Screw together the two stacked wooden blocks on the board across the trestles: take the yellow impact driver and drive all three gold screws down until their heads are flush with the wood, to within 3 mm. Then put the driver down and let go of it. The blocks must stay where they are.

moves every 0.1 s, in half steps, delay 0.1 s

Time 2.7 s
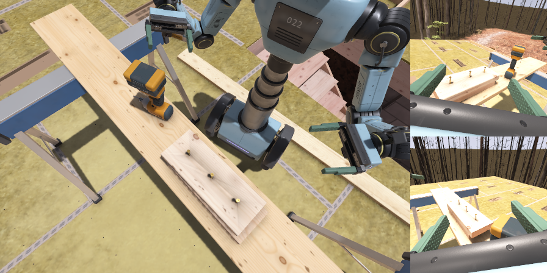C567 R477621378515508401405474484110e500679459 L574629301400507496496507600110e653678351

hold
R500496500 L500496500
R500484500e500484500 L500484500e500484500
R500468500e502466499 L500468500e501466502
R500454500e498456501 L500454500e499456498
R500448500e489454499 L500448500e500454492
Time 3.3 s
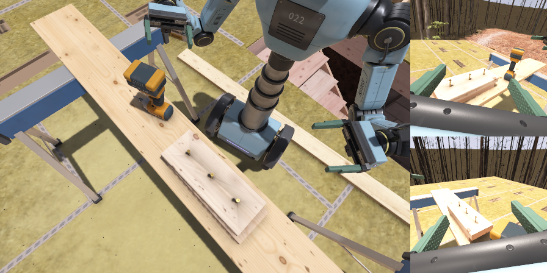C567 R477616378515508401405474484110e500675458 L574624301400507496497507600110e653674350

R500452500e493456498 L500452500e501456496
R500458500e500458500 L500458500e500458500
R500458500e500458500 L500460500e501458502
R500458500e500458500 L500458500e500458500
R500460500e500458500 L500458500e500458500
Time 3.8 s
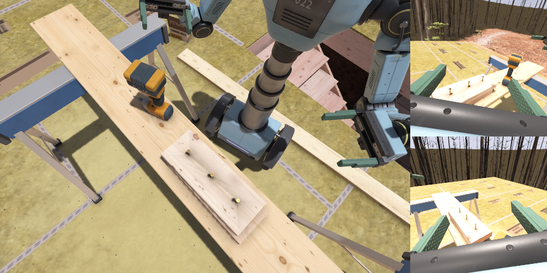C567 R477603378515508401405474484110e498663458 L574611301400507496497507600110e653662349

R500464500e504462501 L500462500e499460502
R500474500e515466502 L500474500e499464511
R500488500e513482503 L500490500e499480511
hold
hold
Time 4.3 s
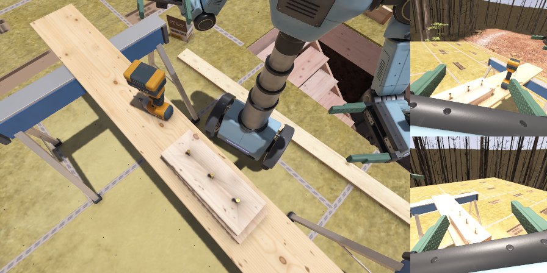C567 R477596378515508401405474484110e500654459 L574604301400507496497507600110e653652351

hold
hold
R494510502499502498480
R487524504499506496500
R476544511498512494500
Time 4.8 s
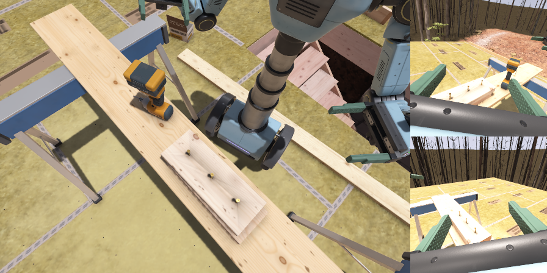C567 R476597378514507401405474484102e501654459 L574604301400507496497507600110e653653351

R467564517497516490500
R464582527499522490500
R465592532501528489500
R479596535504532491500e618508505
R492598531506534492500e625502494
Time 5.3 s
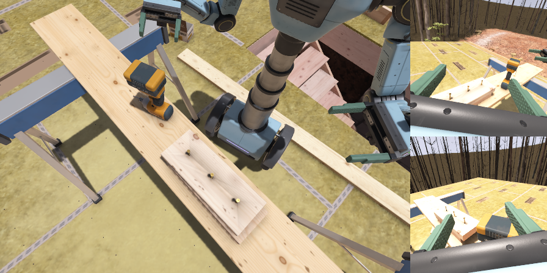C567 R467618385494506400402483505090e522659463 L574604301400507496497507600110e653653351

R503598520509534493500e625492486
R510598506512534492500e617484480
R510598491516534491500e596478494
R509598479518532491500e568476512
R507588471517526493500e541482512
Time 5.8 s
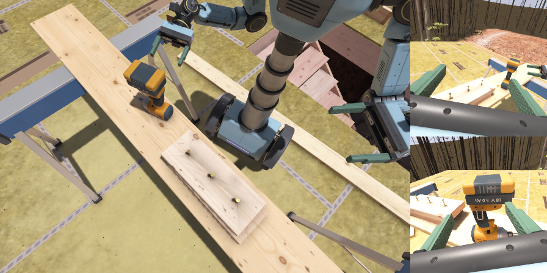C567 R468643387466516407406487532090e554656460 L574604301400507496496507600110e653653351

R504572468513518496500e521492502
R503550472510512497500e505498503
R502530479506506500500e497500505
R501514489e497500503
Re498500501
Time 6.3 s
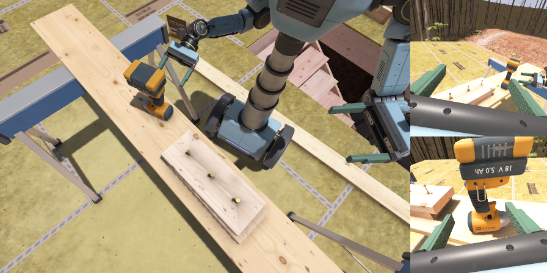C567 R469660380452527416412486546090e560654462 L574604301400507496497507600110e653653351

hold
hold
R493500491e489506497
R485502477e475512492
R475504461e462518482
R467506449e458520462
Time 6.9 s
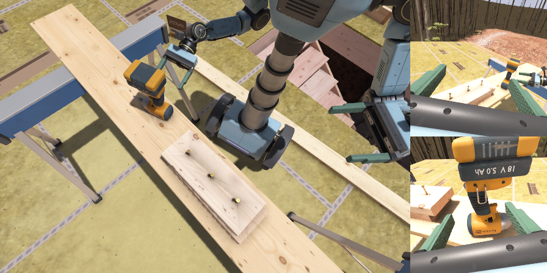C567 R467660377452527416412486546090e557655461 L574604301400507496496507600110e653653351

R467508441e462518446
R469508442502502499494e468514443
R474506451e474510451
R481504462500500500460e480508464
R489504476500500500460e487504477
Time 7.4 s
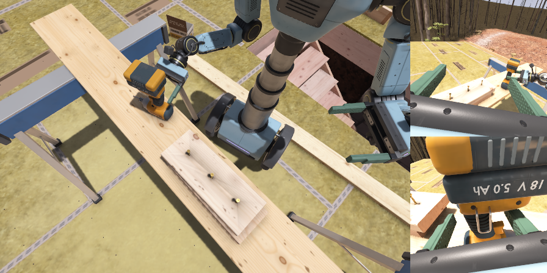C567 R458663362452528417413486546077e547659449 L574604301400507496496507600110e653653351

R492502488500500500460e492502488
R496500495500500500460
R499498498500500500460
hold
R500498500
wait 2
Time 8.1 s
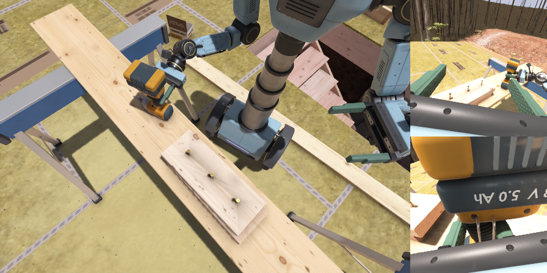C567 R457663359452528417412486546040e545660445 L574604301400507496497507600110e653653351

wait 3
Re489502513
Re471504537
Re457502553
R501498502e451498557
Re452496551
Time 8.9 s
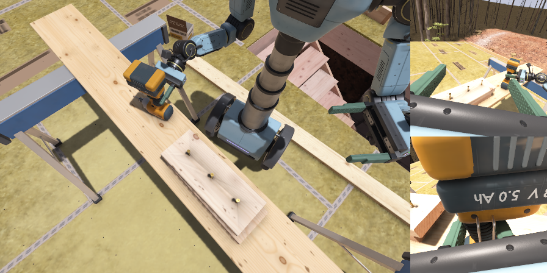C567 R457663359452527417412486546040e540660452 L574604301400507496497507600110e653653351

Re453496546
Re455494539 L500500500500500500480
R501492502
R501484502e484496511
R500468500498500501500
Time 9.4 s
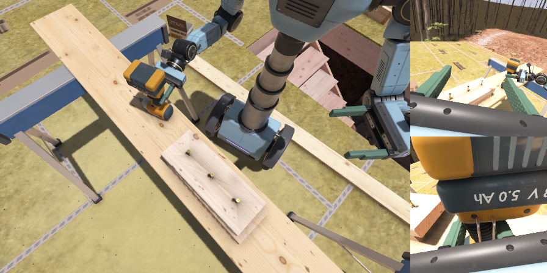C567 R457663359452528417412487546040e529659463 L574604301400507496497507600090e653653350

R498452499493500504500
R497444497487500506500
R497442497484498502500
R497458497 Le536486496
R500480500497500503500 L502500501e573468492
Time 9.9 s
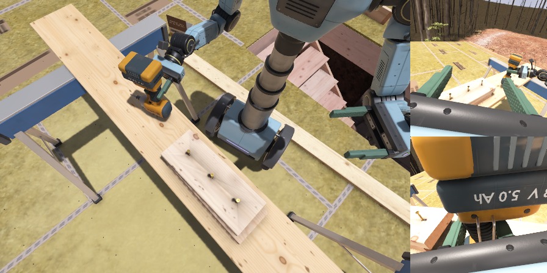C567 R456652359453521414412493546040e526659463 L574604301400507496497507600090e653653350

R504492501 L506500500e582456490
Le577452487
R501494502499500504500 Le573448486
R501494502500500506500 L502500499e567444486
Le562440485
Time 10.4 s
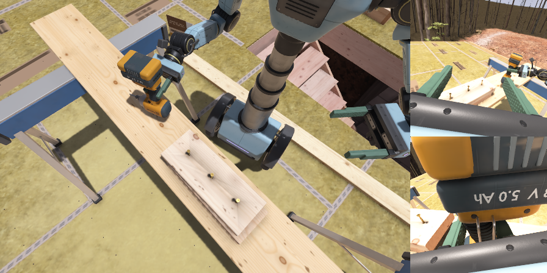C567 R456652358453520414412492547040e526659463 L574604301400507496497507600090e673641347

Le556438485
Le552436484
L502500501e543438484
R499478496490500503500 L499504502501498502500e524460489
R496460493477500500500 L490506503505496503500
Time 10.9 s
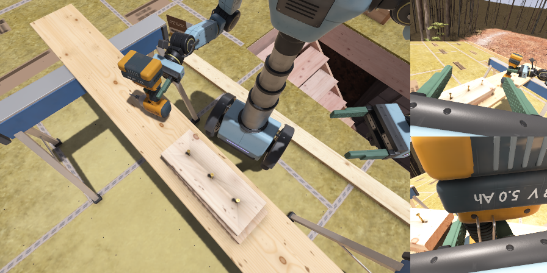C567 R456652358453519414412492547040e526659463 L574604301400507496497507600090e688624342

R492452492468500498500 L477514506512496507500
R490452494464500497500 L466520512518496512500
R492452492463500496500 L456526514521492515500
R495452491465500495500 L448532516526490518500
R497450488465500495500 L447534519528490519500
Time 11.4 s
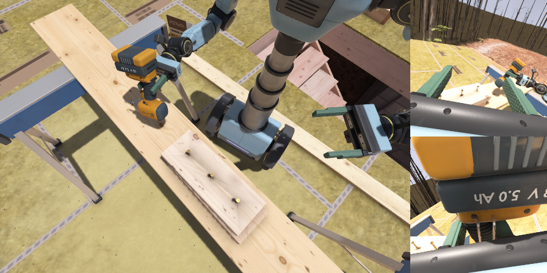C567 R454642356453496412412510546040e522658464 L566609303400499492492494600090e686625341

R498450484465500493500 L451534518530492517500
R500450479466500491500 L451536518530492517500
R506450476468500490500 L452538515530490517500
R510448470470498488500 L452536513529490515500
R513446465470498483500 L454538513529490515500
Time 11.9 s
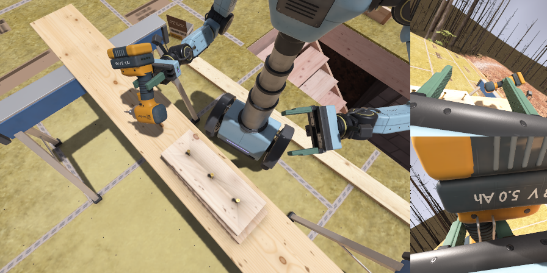C567 R454630350451471418415536538040e519659459 L550619307403485480487462592090e677633338

R516448460473496478500 L452538513531490514500
R518446460477494477500 L451534518531490514500
R520446459483492476500 L451530518529490515500
R519446457486490473500e576490398 L451528518529490515500
R520450459488488470500e570480400 L454524521531488514500
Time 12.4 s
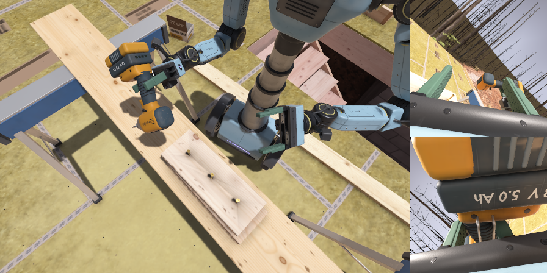C567 R458618339448467421425562524040e530661438 L536629311409479465486436575090e662643338

R518454460492486471500e554476410 L454520523530488512500
R515466463496484472500e529478432 L456516527530486512500
R511474466498482471500e504486453 L456512529529486515500
R510486468501480473500e484494473 L459508532529488515500
R510494470503480474500e470500488 L460502534529488515500
